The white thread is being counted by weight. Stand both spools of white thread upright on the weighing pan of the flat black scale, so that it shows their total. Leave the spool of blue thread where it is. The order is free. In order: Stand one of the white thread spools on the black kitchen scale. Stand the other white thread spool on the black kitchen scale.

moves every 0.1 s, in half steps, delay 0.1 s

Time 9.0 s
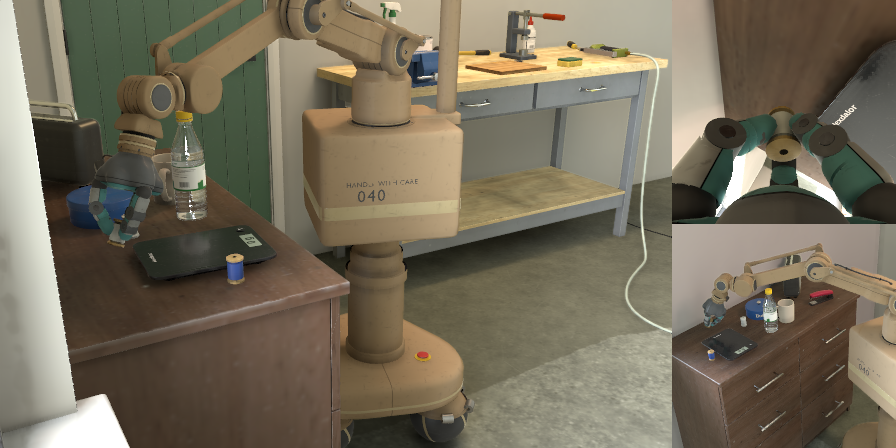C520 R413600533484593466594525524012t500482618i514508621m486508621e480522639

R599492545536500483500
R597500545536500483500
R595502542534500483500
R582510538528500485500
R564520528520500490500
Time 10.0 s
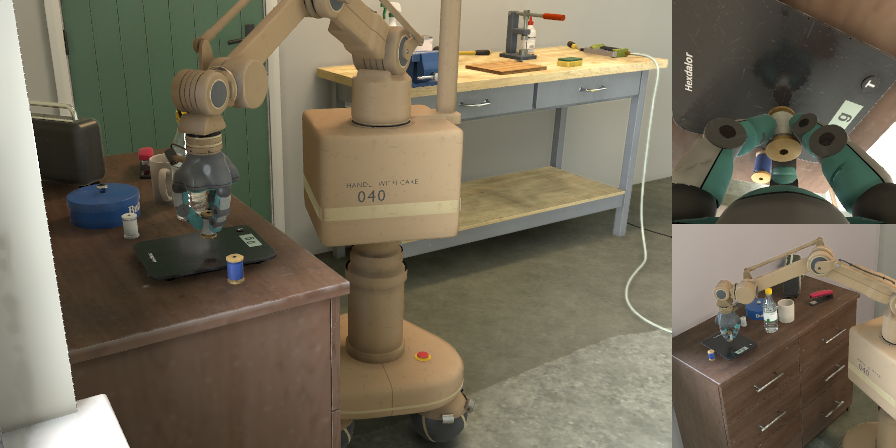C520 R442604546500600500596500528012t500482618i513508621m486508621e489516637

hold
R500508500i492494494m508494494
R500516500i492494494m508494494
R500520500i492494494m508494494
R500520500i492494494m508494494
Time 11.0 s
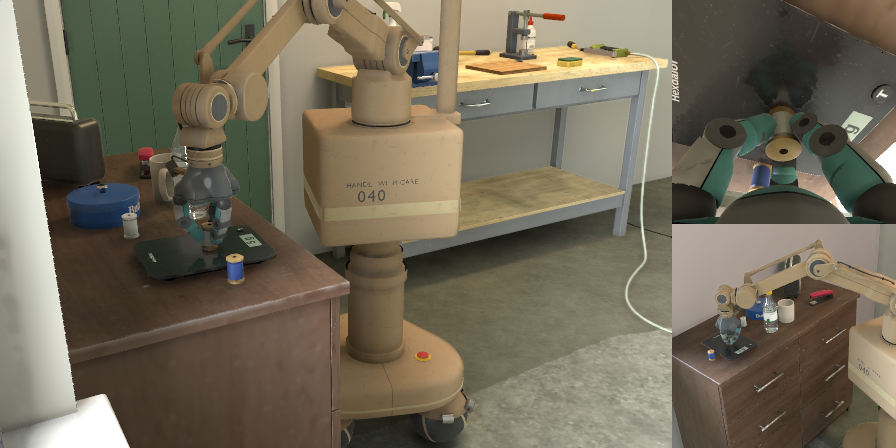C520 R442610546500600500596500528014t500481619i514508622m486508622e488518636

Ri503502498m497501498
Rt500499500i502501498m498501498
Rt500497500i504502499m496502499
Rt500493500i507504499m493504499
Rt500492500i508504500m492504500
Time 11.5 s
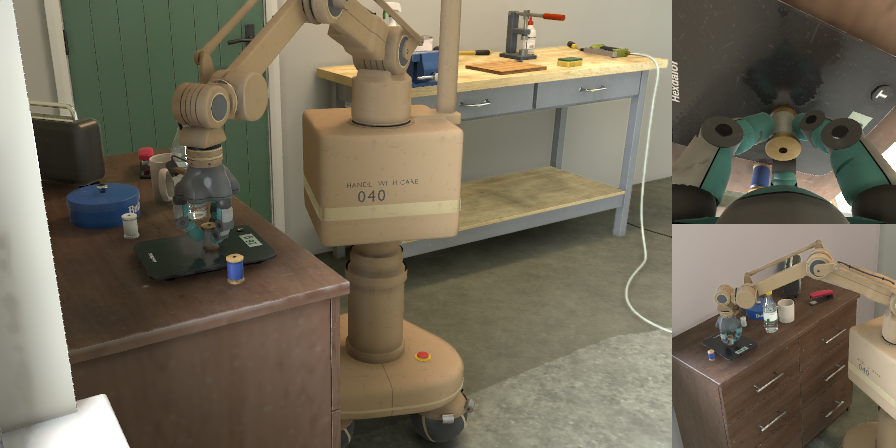C520 R442610546500600500596500528022t500478619i518510618m482510618e488518636

Rt500494501
Rt500496501
Ri503502501m497501501
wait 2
R500492500t500496500i504502500m496502500
R500482500t500493500i506504500m493504500
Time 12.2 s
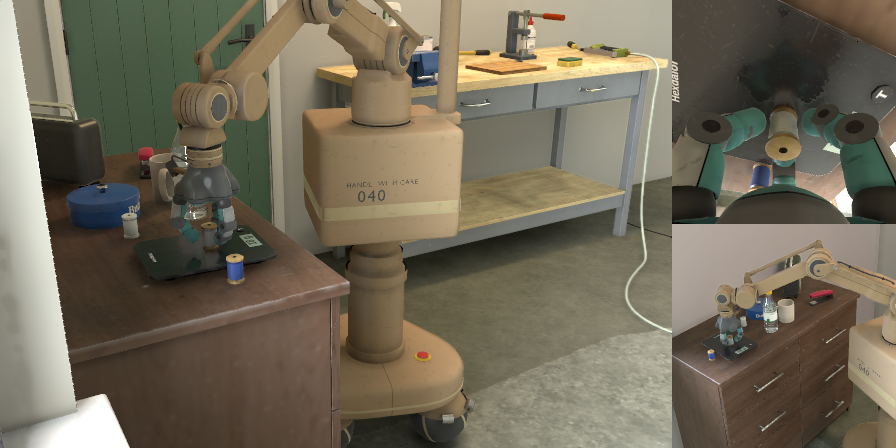C520 R442610546500600500596500528036t500471619i525514619m475514619e488518636

R500466500t500490500i509505500m491505500
R500454502t500491500i508505500m492505500
R495438503
R486430509502500498500
R460440524504500499500
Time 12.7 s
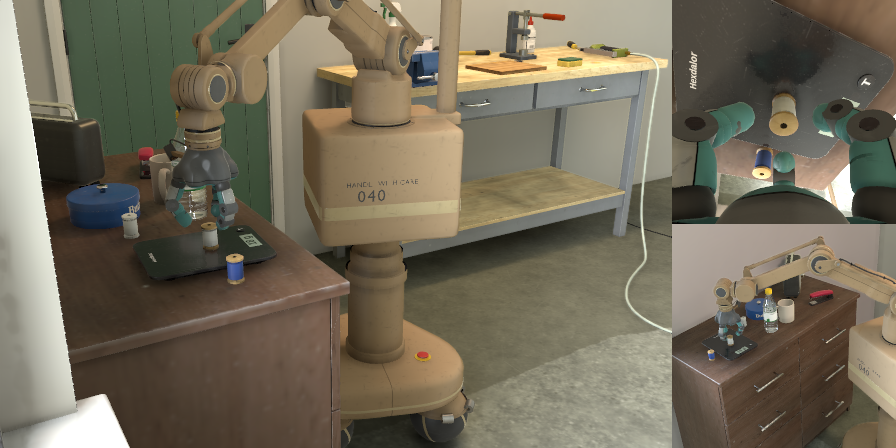C520 R442598546500600500596500528058t500460619i534520619m466520619e489513638

R432462541507500497500
R411482553509500498500
R404496558509500496500
R402504557509500496500
R404506558509500498500
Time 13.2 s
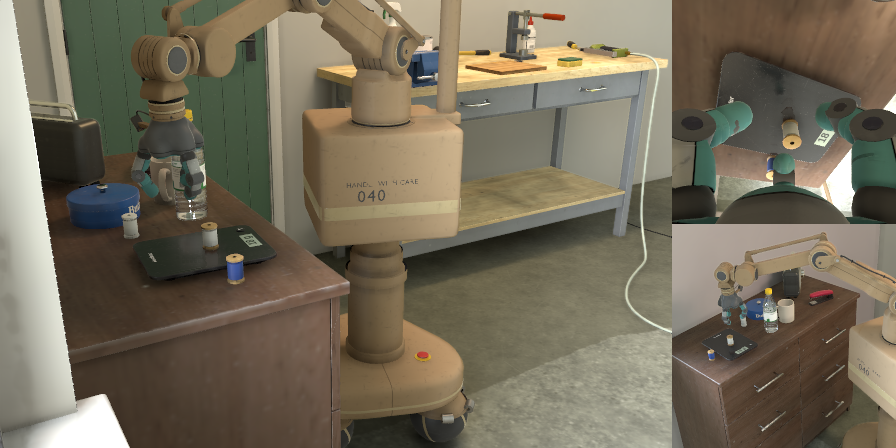C520 R422592558503600507596495528060t500459619i535520619m465520619e479516642

R407508556509500498500
R416510552509500498500
R435524539506500499500
R455536527504500499500
R478534516
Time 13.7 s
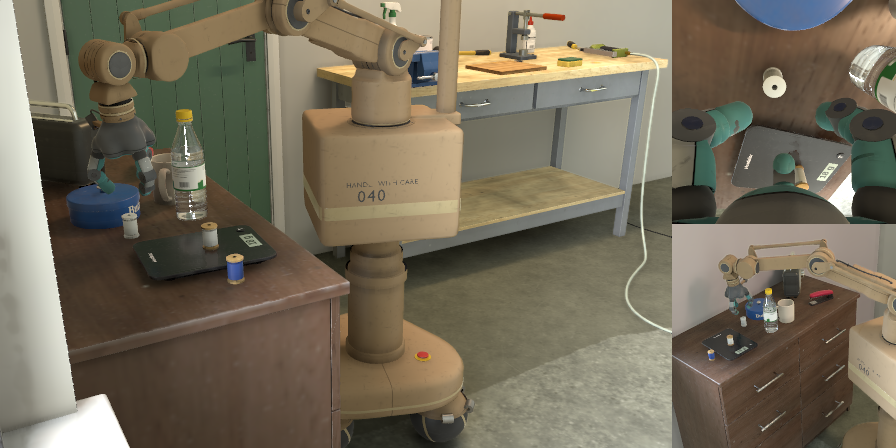C520 R402596570505599513596491527060t500459619i535520619m465520619e469528644

R492526507502500500500
hold
R502504500
hold
hold
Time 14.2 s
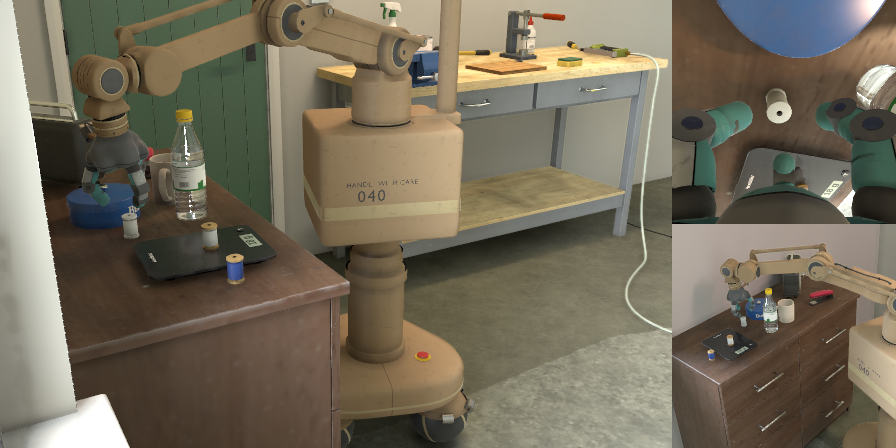C520 R400600572505599515596491527060t500459619i535520619m465520619e468530644

R500510500
R500522498t500501500i499500500m501500500
R500534500t500505500i496498500m504498500
R500538500t500508500i493496500m507496500
R500540502t500510500i491495500m509495500
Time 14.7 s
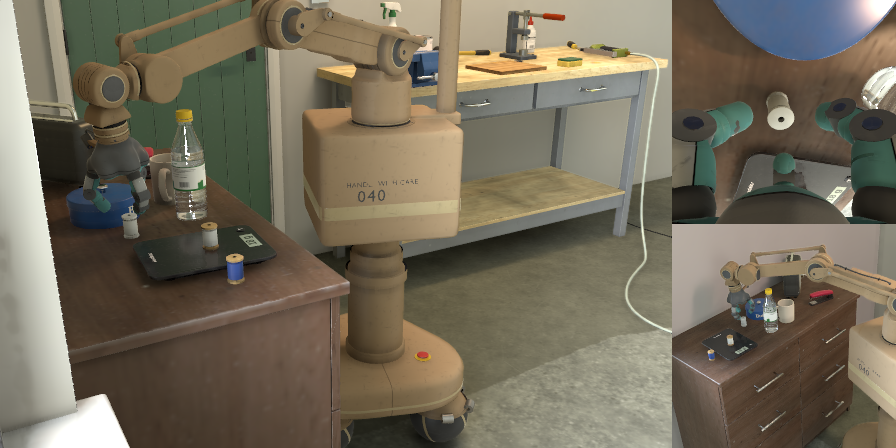C520 R400606572505599515596491527056t500462619i533519619m467519619e468533644

R500536502t500511500i490494500m510494500
R502528502t500512500i490494500m510494500
R502520502t500512500i489494502m511494502
R502512500t500511500i488493502m512493502
R500506500t500503499i492495500m508495500
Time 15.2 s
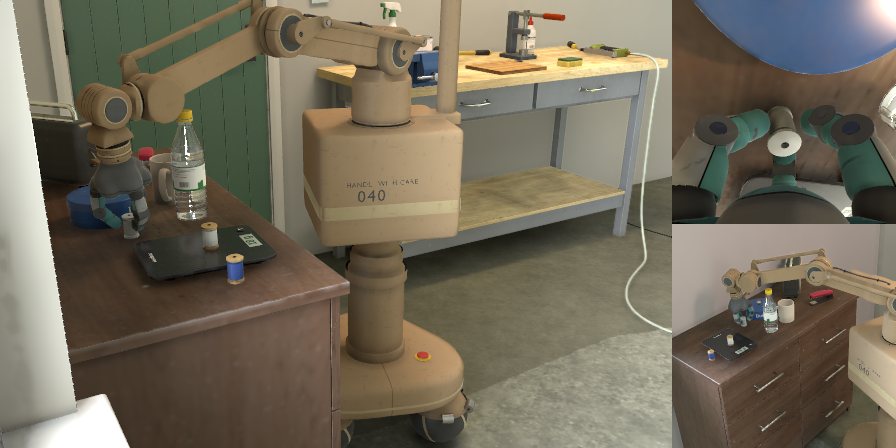C520 R400613572505599515596491527026t500479620i521512622m479512622e467536643

Rt500506497i492495493m509495494
Rt500503500i496498498m504497498
Rt500501499i498499499
Rt500504498i495497499m505497498
Rt500505496i492495496m508495495
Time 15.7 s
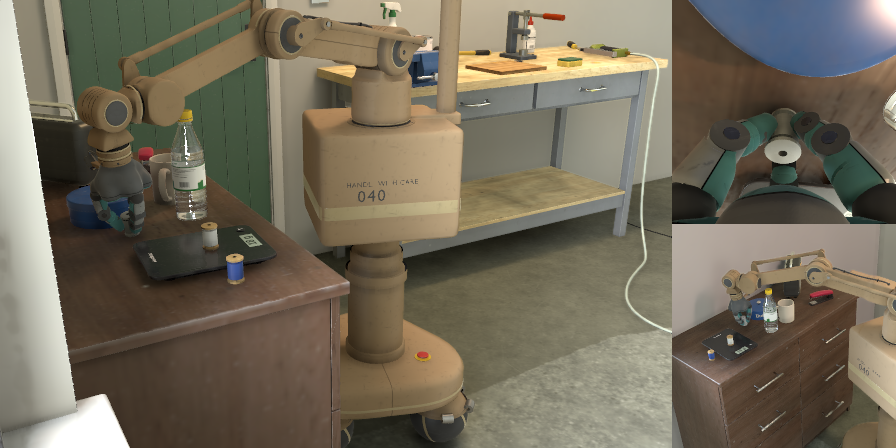C520 R400614572505599515596491527014t500483619i515509622m485509623e467537643

R503488496
R506476491m507495496
R512456482
R522442472498500502500t500504498m507495496
R538440453493500503500m507495496
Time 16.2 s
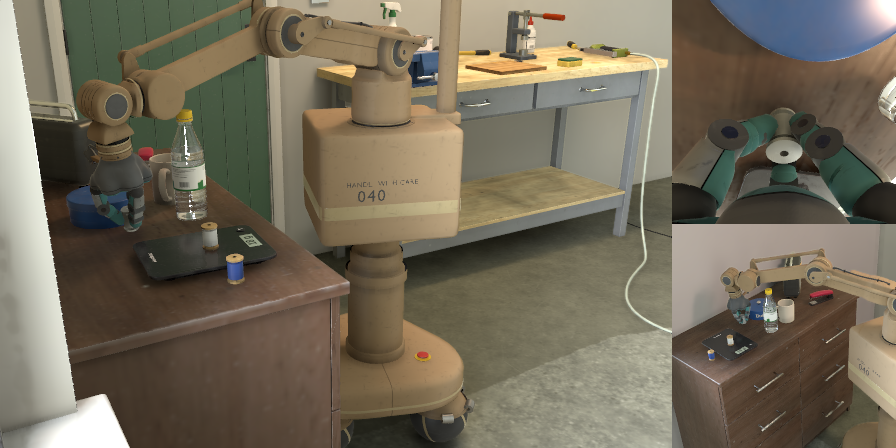C520 R402608569505599515596491527013t500483619i514508622m485508623e469534642

R554448438491500502500
R566468428489500504500
R571486425487500503500
R572498427487500503500
R565504432489500504500
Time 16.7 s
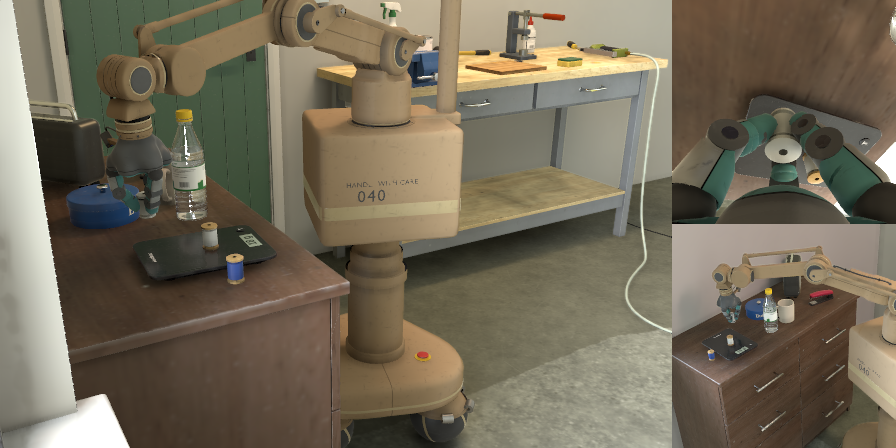C520 R417599552502600506596496528013t500483619i514508622m486508622e478530637

R553514444491500504500
R539522459t500505497i494495496m506495496
R523524478496500501500i494495496m506495496
R508520491i494495496m506495496
R502510498t500506496i494495496m505495496
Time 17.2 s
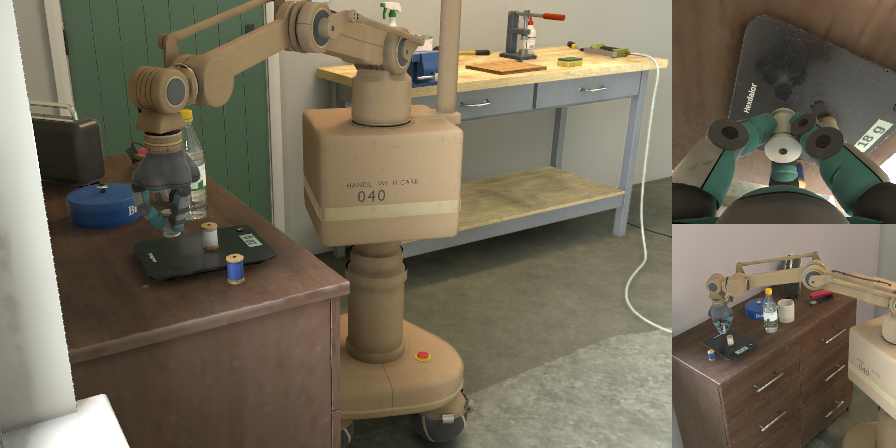C520 R427603541500600500596500528012t500482619i514508622m487508622e482533634

R500504500i493494496m505495497
Ri493494496m505495497
Ri493494495m505495496
Rt500507496i493493495m505495496
Rt500506497i495495497m504495497
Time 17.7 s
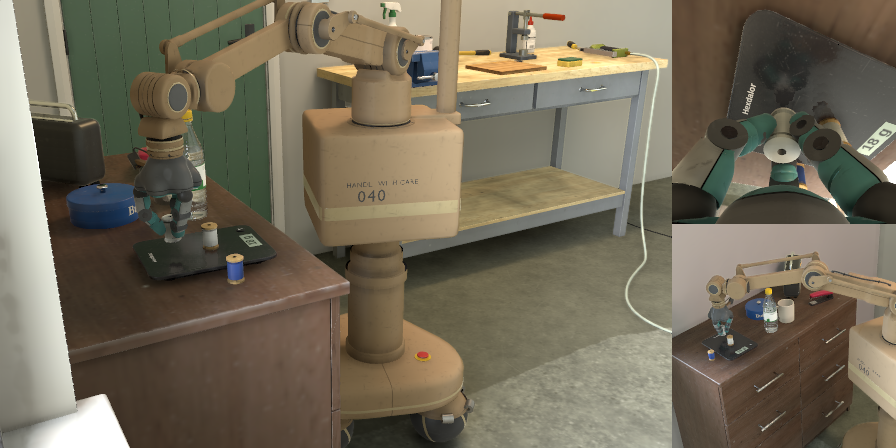C520 R427604541500600500596500528012t500482619i513508622m486508622e482533634

R500502502i497495498m505495497
R500510502t500507496i497496498m505494497
R500518500i497495498m505494497
R500522500i497495498m505494497
R502518500i496495498m504494497
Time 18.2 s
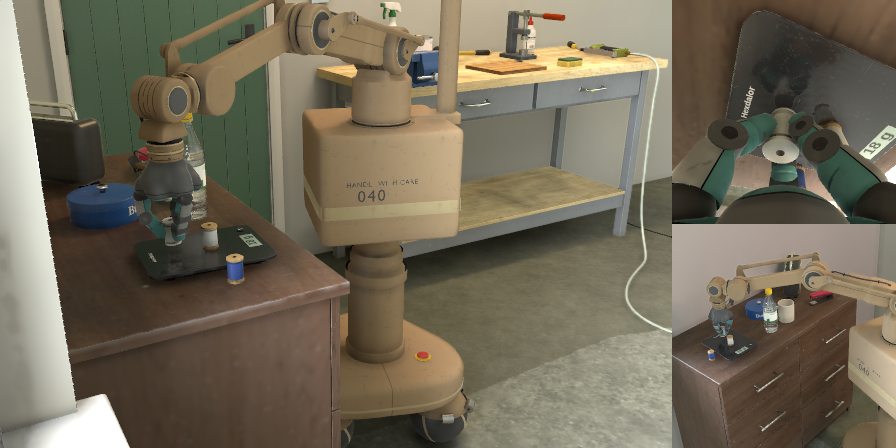C520 R427607541500600500596500528012t500482619i514508622m486508622e482535633

R500512500i496495497m504494497
R500506500t500504498i498497499m502497499
Rt500500501i501500500m501500500
Rt500499500m500500499
Ri502501498m499501498
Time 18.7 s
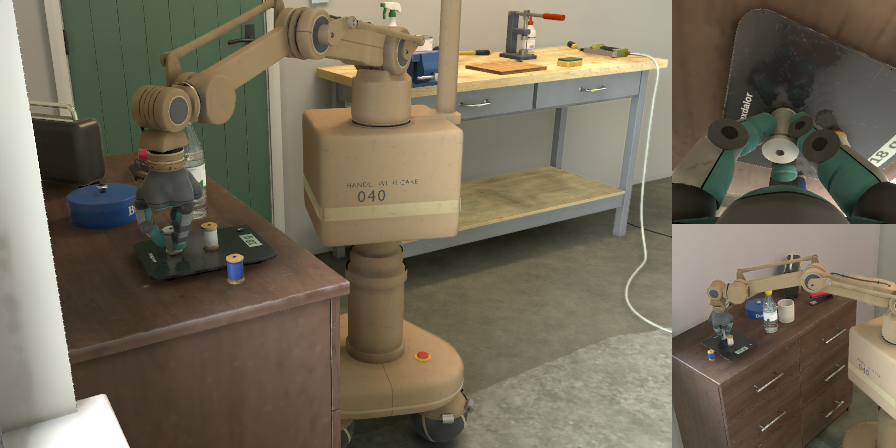C520 R427610541500600500596500528014t500481620i514508622m485509623e482536633

Rt500499499i505503499m496502498
Rt500499499i504502497
Rt500495499i508505497m494504497
Rt500492500i509505499m492505499
hold
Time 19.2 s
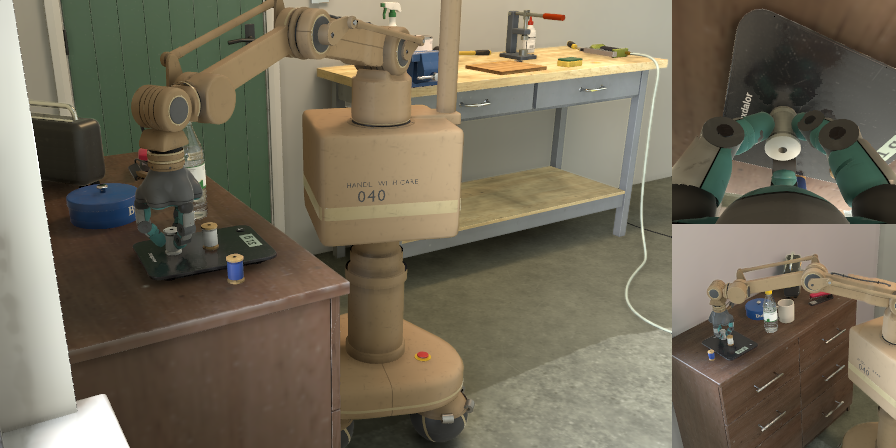C520 R427610541500600500596500528022t500478619i518510619m482511619e482536633

hold
Rt500498500
hold
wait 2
R500494500t500496500i503502500m497502500
R500486500t500493500i506504500m494504500
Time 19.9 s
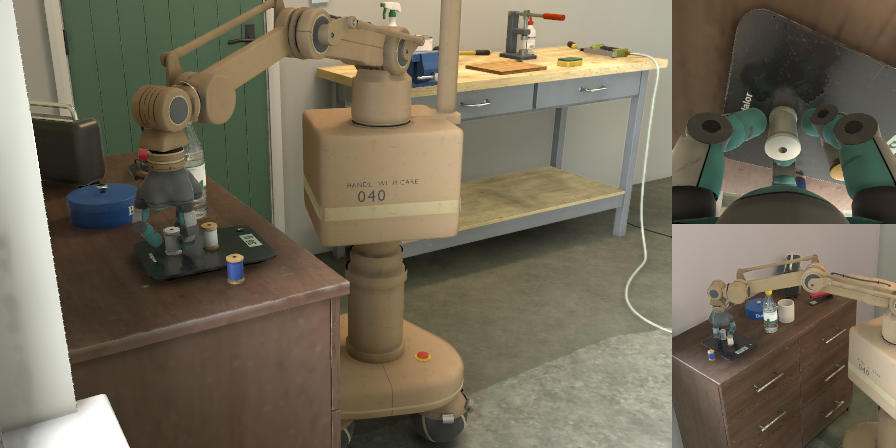C520 R427610541500600500596500528036t500472619i524514619m475514620e482536633

R502474502t500490500i509505500m491505500
R502464502t500489500i510506500m490506500
R500450500t500489500i510506500m490506500
R500438500
R500430500
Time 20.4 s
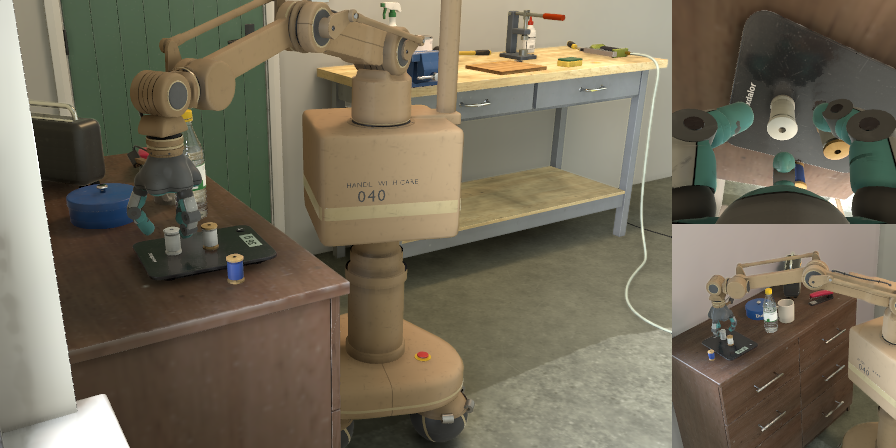C520 R427601541500600500596500528063t500457619i536521619m464521620e482531634

R502426502
R500432502
R500444500
R500460500
R500476500
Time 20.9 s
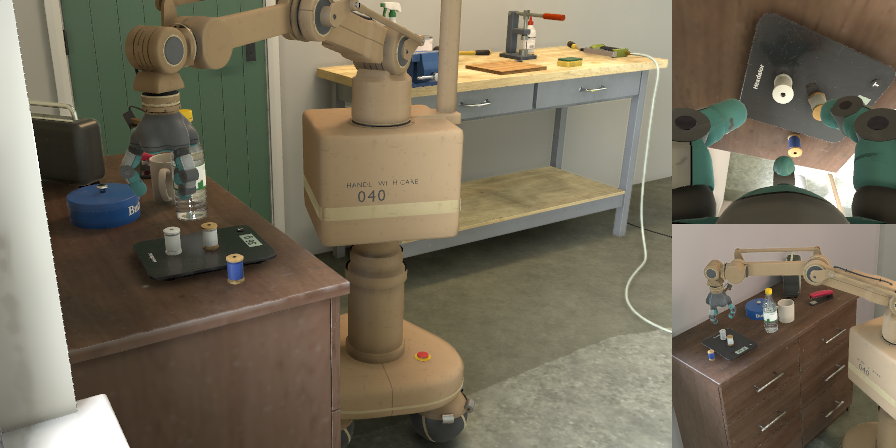C520 R427584541500600500596500528069t500455619i539522619m461522620e483527635

R500488500
hold
hold
hold
hold
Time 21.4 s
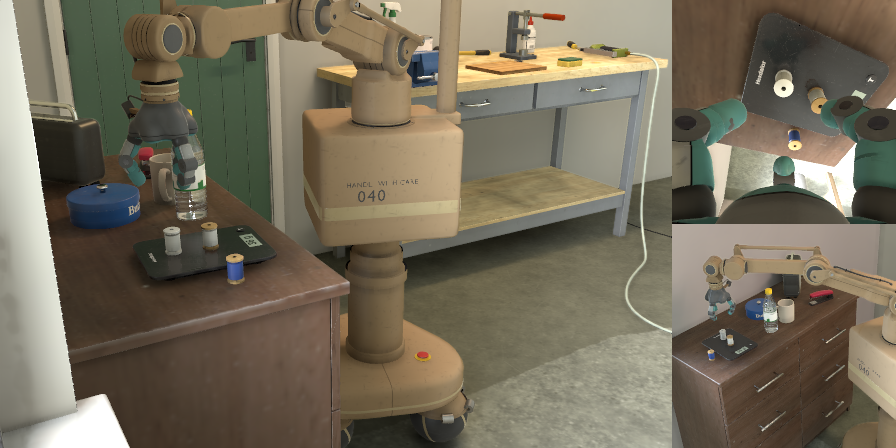C520 R427582541500600500596500528069t500455619i539522619m461523620e483527635

hold
hold
hold
hold
hold
